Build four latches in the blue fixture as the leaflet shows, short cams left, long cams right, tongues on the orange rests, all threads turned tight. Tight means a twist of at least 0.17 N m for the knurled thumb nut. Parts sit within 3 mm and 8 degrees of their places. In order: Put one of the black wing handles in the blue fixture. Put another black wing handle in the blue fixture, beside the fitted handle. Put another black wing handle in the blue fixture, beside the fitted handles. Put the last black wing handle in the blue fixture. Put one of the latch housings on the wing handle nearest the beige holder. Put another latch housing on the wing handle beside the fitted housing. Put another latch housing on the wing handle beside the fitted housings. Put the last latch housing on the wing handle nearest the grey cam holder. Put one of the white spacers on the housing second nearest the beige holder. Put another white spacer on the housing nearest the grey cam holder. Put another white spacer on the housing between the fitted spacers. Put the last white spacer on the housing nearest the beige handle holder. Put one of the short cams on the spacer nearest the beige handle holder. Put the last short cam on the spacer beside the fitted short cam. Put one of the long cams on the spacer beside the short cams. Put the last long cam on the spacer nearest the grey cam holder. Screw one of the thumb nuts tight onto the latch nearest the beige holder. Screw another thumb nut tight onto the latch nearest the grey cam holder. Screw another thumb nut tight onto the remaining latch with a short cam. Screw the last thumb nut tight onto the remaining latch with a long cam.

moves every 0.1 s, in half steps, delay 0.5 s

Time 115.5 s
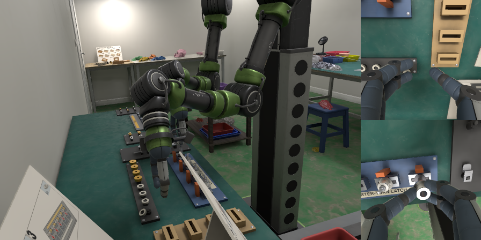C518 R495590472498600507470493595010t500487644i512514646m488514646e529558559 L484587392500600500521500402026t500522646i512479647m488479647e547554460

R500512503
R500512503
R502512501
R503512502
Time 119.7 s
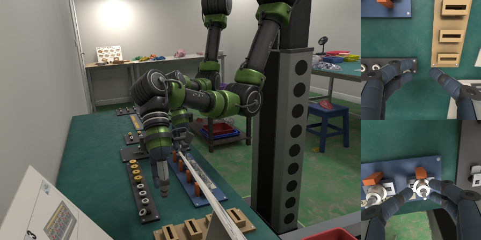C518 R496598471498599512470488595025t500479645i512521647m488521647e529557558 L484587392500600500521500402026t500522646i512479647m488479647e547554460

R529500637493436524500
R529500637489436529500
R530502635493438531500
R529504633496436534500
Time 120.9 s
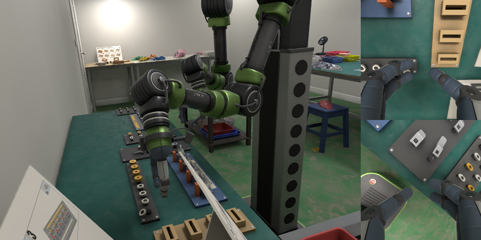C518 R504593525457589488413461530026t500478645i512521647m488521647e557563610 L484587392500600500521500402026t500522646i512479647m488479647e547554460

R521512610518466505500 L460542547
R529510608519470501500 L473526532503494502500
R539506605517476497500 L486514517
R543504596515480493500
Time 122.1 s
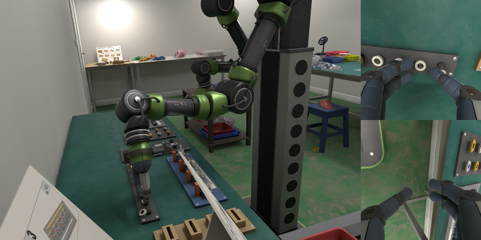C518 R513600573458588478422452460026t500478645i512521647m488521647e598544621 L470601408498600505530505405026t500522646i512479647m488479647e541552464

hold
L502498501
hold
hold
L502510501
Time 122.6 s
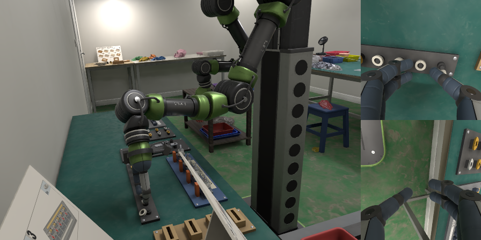C518 R514600575458588478422452460026t500478645i512521647m488521647e600543621 L470601408498600505530505405026t500522646i512479647m488479647e541552464

L502522501
L502530501
R501500498 L502528501
L502518501
hold
R502500501
hold
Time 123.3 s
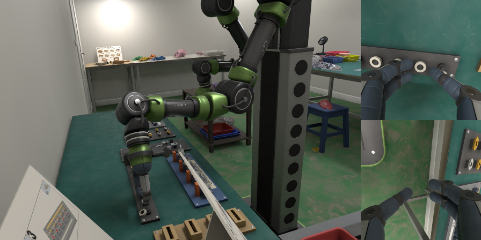C518 R514600575458588478422452460026t500478645i512521647m488521647e600543621 L470604408498600505530505405026t500522646i512479647m488479647e541552464

hold
Lt500494500i500505500m500506500
hold
Lt500494500i500505500m500506500
L502500501t500494500i500505500m500506500
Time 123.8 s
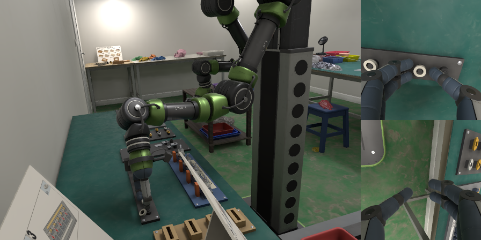C518 R514600574458588478422452460026t500478645i512521647m488521647e599543622 L470607408498600505530505405025t500522646i512479647m488479647e541552464

Lt500494500i500505500m500506500
Lt500499499i500501499m500502499
Lt500495498i500503499m500504498
Lt500491496i500506497m500507496
Lt500488495i500509497m500509496
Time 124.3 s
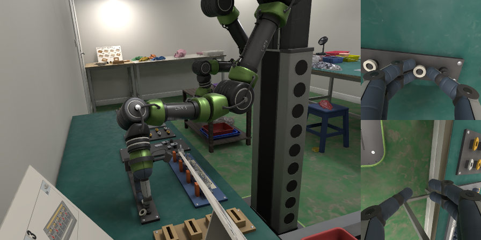C518 R514600574458588478422452460026t500478645i512521647m488521647e599543621 L470607408498600505530505405015t500517646i512484647m488485647e541552464

Lt500491496i500508497m500507497
Lt500494498i500506498m500505499
Lm500505498
Lt500494498
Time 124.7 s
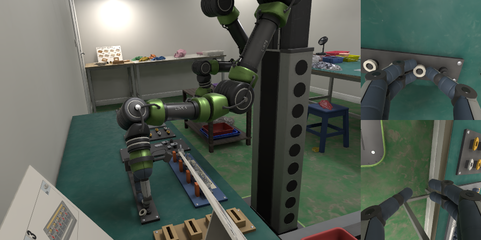C518 R514600574458588478422452460026t500478645i512521647m488521647e599543621 L470607408498600505530505405012t500515646i512485647m488486647e541552464

hold
L502486501
L502464501
L507430505
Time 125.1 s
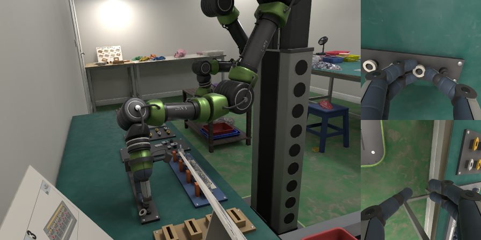C518 R514600574458588478422452460026t500478645i512521647m488521647e599543621 L470607408498600505530505405010t500513645i512486646m488488646e541552464

L515400510
L528382519
L541378531t500493497i500507497m500506498
L559386544t500491497i500508497
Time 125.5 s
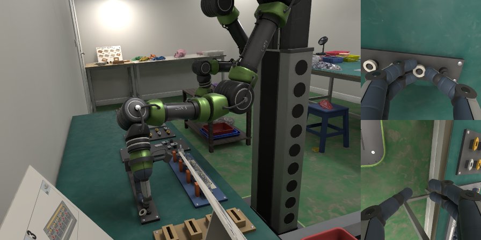C518 R514600574458588478422452460026t500478645i512521647m488521647e599543621 L470607408498600505530505405010t500514645i512486646m488488646e541552464

L575404557t500490496i500509497m500507498
L591432569i500508497
L601466578t500491496m500508497
L606500579
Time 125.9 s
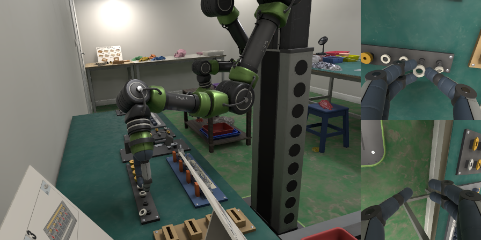C518 R514600574458588478422452460026t500478645i512521647m488521647e599543621 L473590410498600505530505405010t500514645i512486646m488488646e542553465

L604532578
L591562569
L574584554
L551586538
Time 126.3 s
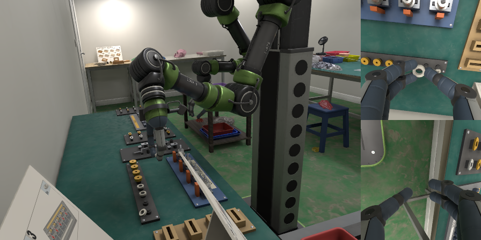C518 R514600574458588478422452460026t500478645i512521647m488521647e599543621 L483575417497600504530505405009t500513645i512486646m488487647e548556469

L530572521501500498500
L513548509
hold
hold
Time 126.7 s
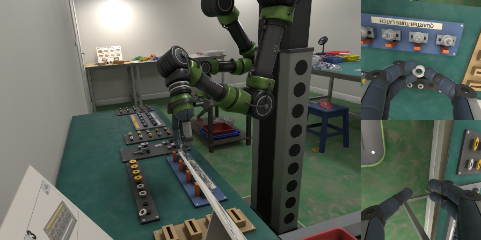C518 R514600574458588478422452460026t500478645i512521647m488521647e599543621 L500579430498600505530505405009t500513645i512486646m488488647e564563478

hold
hold
L500502500
L500506500503500500500
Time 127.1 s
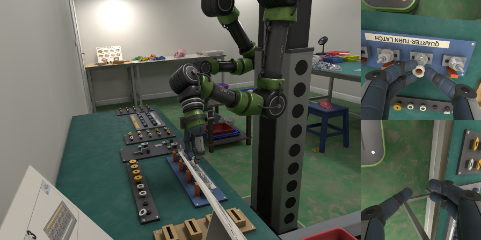C518 R514600575458588478422452460026t500478645i512521647m488521647e599543621 L506591435498600505530505405009t500513645i512486646m488488647e575565484

L500508497
L501510498
L501512498
L502512501
L502512501
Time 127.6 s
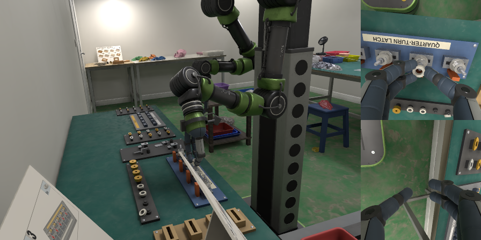C518 R514600575458588478422452460026t500478645i512521647m488521647e599543621 L506593435498600505530505405009t500513645i512486646m488488647e575565484

L502512501
L500512500
L500512500
L500512500
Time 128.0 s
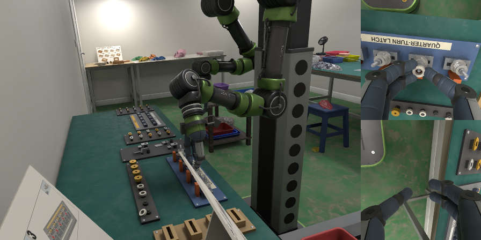C518 R514600574458588478422452460026t500478645i512521647m488521647e599543621 L506595435499600506530506405009t500513645i512486646m488488647e575565484

L502512501
L502510501
hold
L502498501
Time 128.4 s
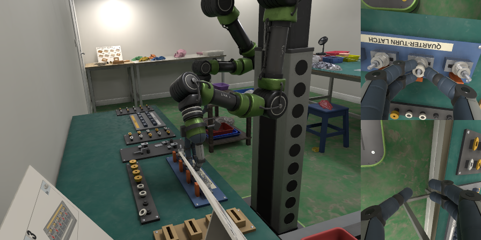C518 R514600575458588478422452460026t500478645i512521647m488521647e599543621 L506597435499600506530506405009t500513645i512486646m488488647e576565484

hold
hold
hold
hold
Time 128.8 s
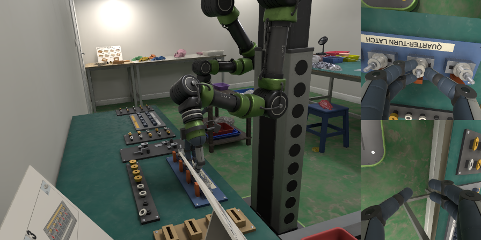C518 R514600575458588478422452460026t500478645i512521647m488521647e599543621 L506598435499600506530506405009t500513644i512486646m488488646e576565485

hold
Lt500494498i500507497m500506498
Lt500498499i500503499m500502499
Lt500501500i500499500m500499500
Lt500502500i500498500m500498500
Lt500502500i500496500m500497500
Lt500503500i500496500m500496500
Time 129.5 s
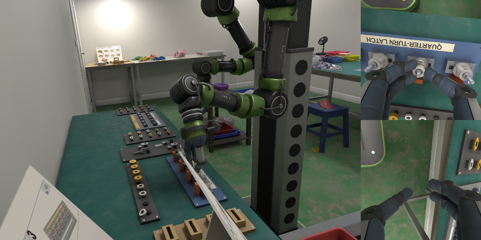C518 R514600575458588478422452460026t500478645i512521647m488521647e599543621 L506598435499600506530506405009t500513644i512486646m488488646e576565485

Lt500505500i500495500m500493500
Li500497500m500495500
hold
hold
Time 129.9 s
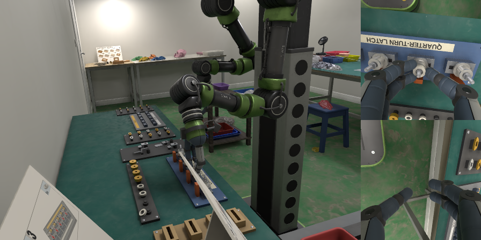C518 R514600574458588478422452460026t500478645i512521647m488521647e599543621 L506598435499600506530506405012t500515645i512485646m488486647e576565485

Lt500501500
L502482501
L498462499500502500500
L475462494500520500500
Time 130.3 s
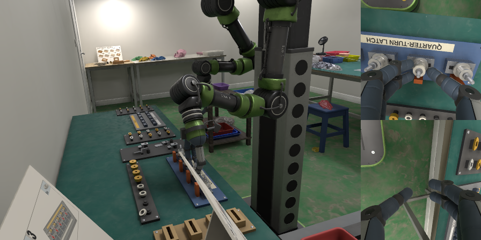C518 R514600574458588478422452460026t500478645i512521647m488521647e599543621 L506598435499600506530506405022t500519645i512480646m488481646e576565485

L442478489500542500500
L408502485500566500500
L387518480499582502500
L374526478499590502500
L370530477498590503500
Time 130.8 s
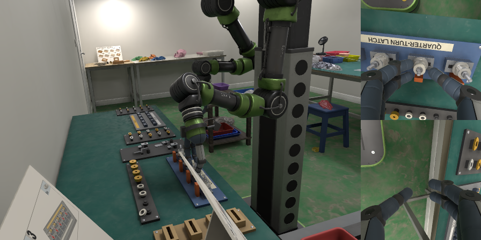C518 R514600574458588478422452460026t500478645i512521647m488521647e599543621 L506596435499600506530506405024t500521645i512480646m488480646e576565484

L374528478498586503500
L383528479499580504500
L407520483499566504500
L433514487499546504500
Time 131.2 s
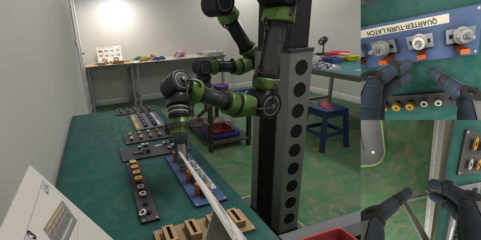C518 R514600575458588478422452460026t500478645i512521647m488521647e599543621 L494594433501600507498507400024t500521645i512480646m488480646e568564481

L463508494499526504500
hold
hold
hold
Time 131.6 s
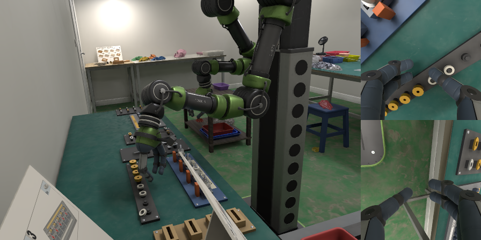C518 R514600574458588478422452460026t500478645i512521647m488521647e599543621 L472599429504600505450506414024t500521645i512480646m488480646e556561476

hold
L503510500
L503522500
L503530500
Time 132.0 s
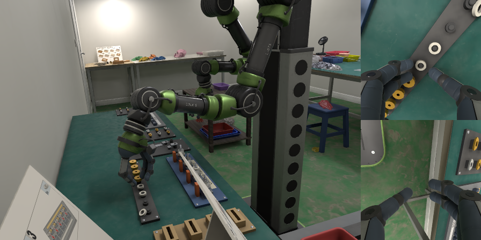C518 R514600574458588478422452460026t500478645i512521647m488521647e599543621 L463601427504600504433505426024t500521645i512480646m488480646e551558473

L503526500
L503518500
L502508501
hold
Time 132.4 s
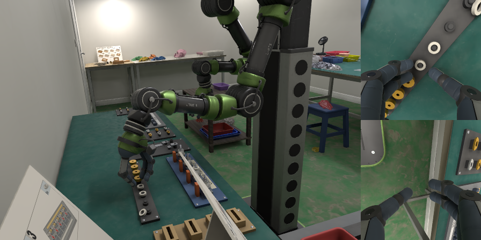C518 R514600574458588478422452460026t500478645i512521647m488521647e599543621 L463602427503600504432505426024t500521645i512480646m488480646e551559473

hold
Lt500501501
hold
Lt500496500i500504500m500505500
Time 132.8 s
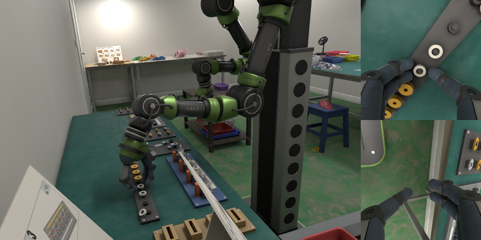C518 R514600574458588478422452460026t500478645i512521647m488521647e599543621 L463607427503600504432505426024t500521645i512480646m488480646e552559473

hold
Lt500495500
Lt500496500i500504500m500505500
Lt500496500i500504500m500505500
Lt500496500m500505500
Lt500501500i500504500m500501500
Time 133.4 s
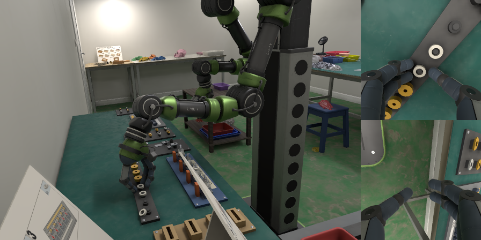C518 R514600574458588478422452460026t500478645i512521647m488521647e599543621 L463607427503600504432505426021t500520645i512481646m488482647e552559474

Lt500498499i500501500m500502499
Lt500494498i500503499m500505498
Lt500490496i500506498m500508497
Lt500489496i500507497m500508497
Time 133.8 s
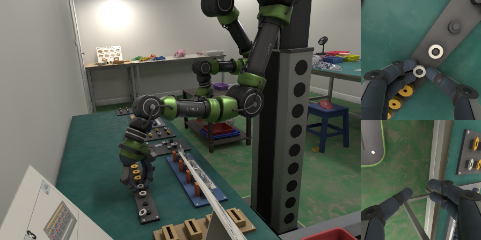C518 R514600574458588478422452460026t500478645i512521647m488521647e599543621 L463607427503600504432505426013t500515645i512485646m488486647e552559474

Li500508497m500509497
hold
hold
L502486501
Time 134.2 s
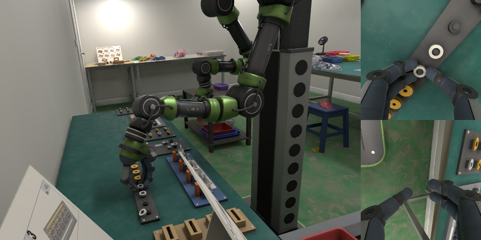C518 R514600574458588478422452460026t500478645i512521647m488521647e599543621 L463607427503600504432505426010t500514645i512486646m488488647e552559474

L505464503
L515440518500494500500
L530422541500484500500
L548420568500474500500
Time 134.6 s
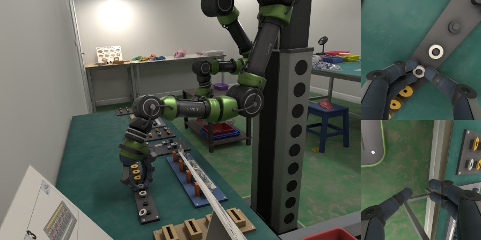C518 R514600574458588478422452460026t500478645i512521647m488521647e599543621 L463607427503600504432505426009t500513645i512487646m488488647e552559474

L563432588500468500500
L574452600501464498500
L578474608501462498500
L581488611501460498500
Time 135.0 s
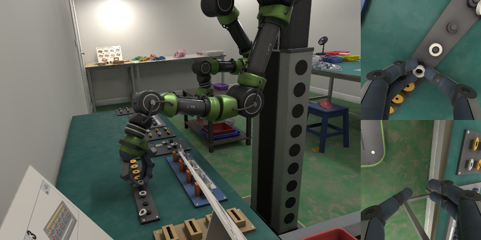C518 R514600574458588478422452460026t500478645i512521647m488521647e599543621 L464602428503600504433505426009t500513645i512487646m488488647e552559474

L581496611501462498500
L578500608501464498500
L574506603501468498500
L562512585501474498500
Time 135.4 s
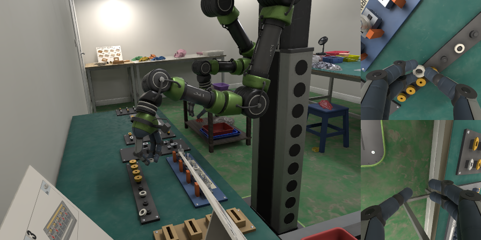C518 R514600575458588478422452460026t500478645i512521647m488521647e599543621 L473591441502600504446504416009t500513645i512487646m488488647e559562480

L545520558501484498500
L526520533501492498500
L511514515501496498500
hold
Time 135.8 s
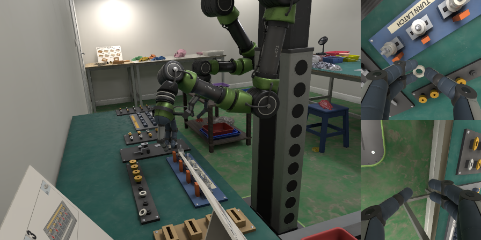C518 R514600575458588478422452460026t500478645i512521647m488521647e599543621 L486589459501600505466505406009t500513645i512487646m488488647e571564486

hold
hold
hold
L501502498501500498500
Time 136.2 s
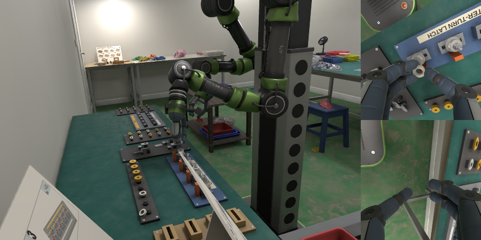C518 R514600575458588478422452460026t500478645i512521647m488521647e599543621 L494591471500600505477505403009t500513645i512487646m488488647e579565488

L498506499504500498500
L498510499
L500512500
L502512501
L502514501
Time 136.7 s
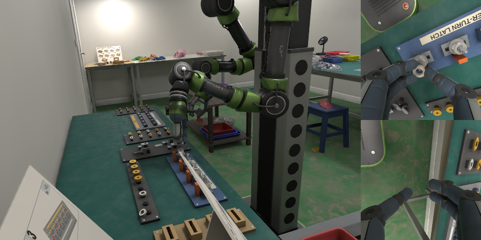C518 R514600575458588478422452460026t500478645i512521647m488521647e599543621 L495592472501600505478505403009t500513645i512487646m488488647e579565488

L502514501
L500514500
L500512500
L500512500t500492497
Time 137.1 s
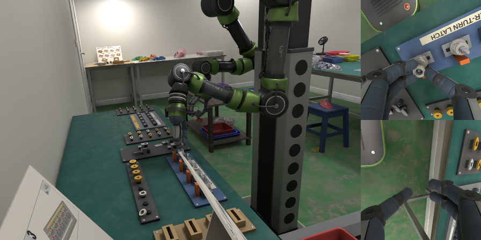C518 R514600575458588478422452460026t500478645i512521647m488521647e599543621 L495594471502600507478507403009t500513645i512487646m488488647e579565488

L501512498
L503512500
hold
L500498500
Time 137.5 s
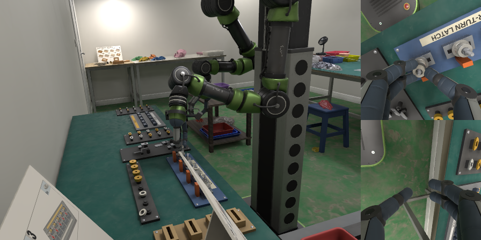C518 R514600575458588478422452460026t500478645i512521647m488521647e599543621 L495597472502600507478507403009t500513645i512487646m488488647e580565488

L501498498
hold
hold
L502500501
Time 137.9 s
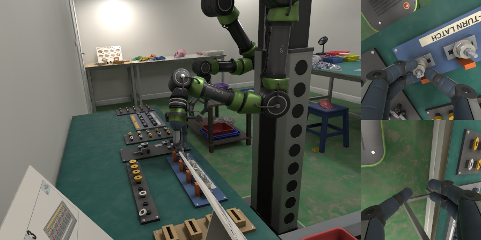C518 R514600575458588478422452460026t500478645i512521647m488521647e599543621 L495598472502600507478507403008t500513645i512487646m488488646e580565488

hold
Lt500494498i500506497m500506497
Lt500498499i500502499m500502499
Lt500501500i500499500m500499500
Lt500502500i500498500m500498500
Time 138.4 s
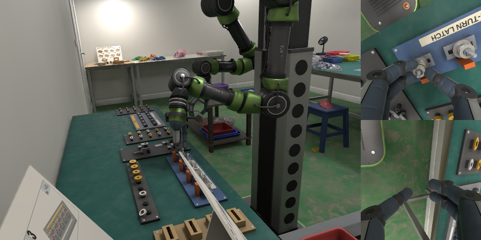C518 R514600575458588478422452460026t500478645i512521647m488521647e599543621 L495598471502600507478507403008t500513645i512487646m488488646e580565488

Lt500503500i500496500m500496500
Lt500504500i500495500m500495500
Lt500505500i500495500m500493500
Lm500495500
hold
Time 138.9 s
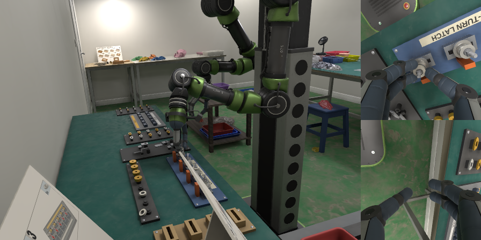C518 R514600575458588478422452460026t500478645i512521647m488521647e599543621 L495598472502600507478507403012t500515645i512486646m488487646e580565488

hold
L501496498
L501476498
L500454497500502500500
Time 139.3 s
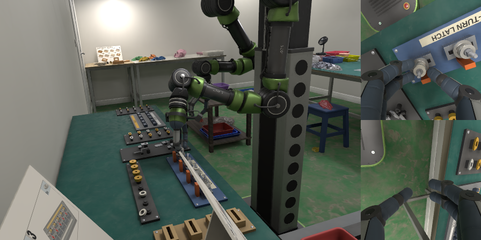C518 R514600575458588478422452460026t500478645i512521647m488521647e599543621 L495598472502600507478507403021t500520645i512481646m488482646e580565488

L489432480500504500500
L478424455500510500500
L459436423500516500500
L447456397500522500500
L437478380497528500500
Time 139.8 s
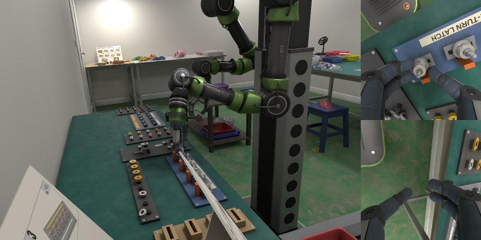C518 R514600575458588478422452460026t500478645i512521647m488521647e599543621 L495597471502600507478507403024t500521645i512480646m488480646e580565488

L435492374497532500500
L435502374497536500500
L436512375499536502500
L437528378498538503500
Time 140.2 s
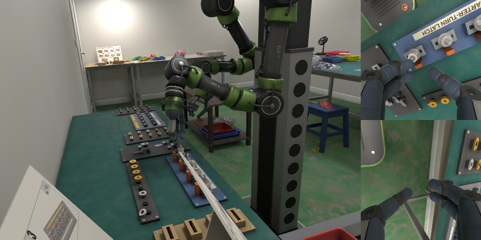C518 R514600575458588478422452460026t500478645i512521647m488521647e599543621 L491586465502600507473507404024t500521645i512480646m488480646e573565487

L440544383498536503500
L449566398498534503500
L458578417498528503500
L473576447498518503500
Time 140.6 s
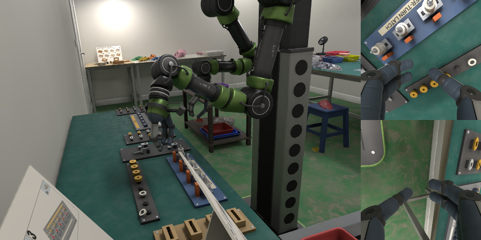C518 R514600574458588478422452460026t500478645i512521647m488521647e599543621 L480583445504600506457507410024t500521645i512480646m488480646e561562481

L487560474498510503500
L496536492
L500518500
hold
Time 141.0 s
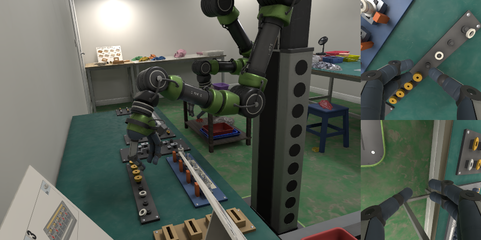C518 R514600574458588478422452460026t500478645i512521647m488521647e599543621 L470590425505600505439507421024t500521645i512480646m488480646e552559472

hold
hold
hold
L502510501
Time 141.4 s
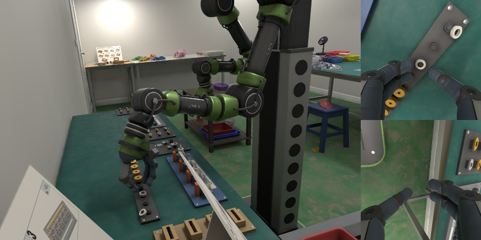C518 R514600574458588478422452460026t500478645i512521647m488521647e599543621 L466601417504600504432506427024t500521645i512480646m488480646e550558470

L502522501502500501500
L504530501
L503528500
hold
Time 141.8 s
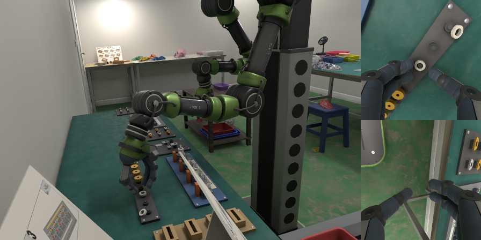C518 R514600574458588478422452460026t500478645i512521647m488521647e599543621 L466602417504600504432505427024t500521645i512480646m488480646e551558470

L502508501
hold
hold
Lt500496500i500504500m500505500
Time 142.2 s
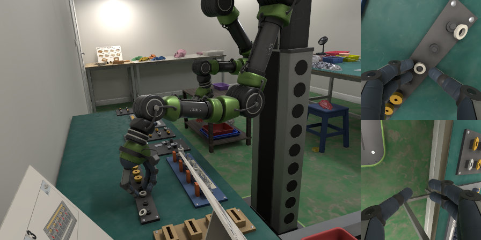C518 R514600574458588478422452460026t500478645i512521647m488521647e599543621 L466605417503600504432505427024t500521645i512480646m488480646e551558470

hold
hold
Lt500496500i500504500m500505500
Lm500505500
Lt500496500i500504500m500505500
